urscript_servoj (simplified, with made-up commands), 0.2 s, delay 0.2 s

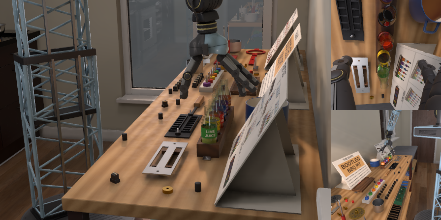R joints -9 63 2 84 2 28 -35, 816 151 165, 6 6 -100, 72 69 9, 152, tips 0 -90 176, 30 125 157, 0 88 178, -30 120 161. Torso joints 862. Base. Camera 1930 -724 546, -81 51 -30, 54 84 -3
servoj([-0.1530, 1.1073, 0.0403, 1.4690, 0.0284, 0.4911, -0.6148])
rq_move(0)
set_thumb([0.000, -0.090, 0.176])
set_index([0.030, 0.125, 0.157])
set_middle([0.000, 0.088, 0.178])
set_ring([-0.030, 0.120, 0.161])
set_torso([0.862])
set_base([0.000, 0.000, 0.0000])

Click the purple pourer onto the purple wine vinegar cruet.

servoj([-0.2516, 1.0559, 0.0283, 1.5999, 0.0430, 0.4068, -0.5344])
rq_move(45)
set_thumb([0.000, -0.075, 0.176])
set_index([0.030, 0.124, 0.157])
set_middle([0.000, 0.071, 0.178])
set_ring([-0.030, 0.125, 0.156])
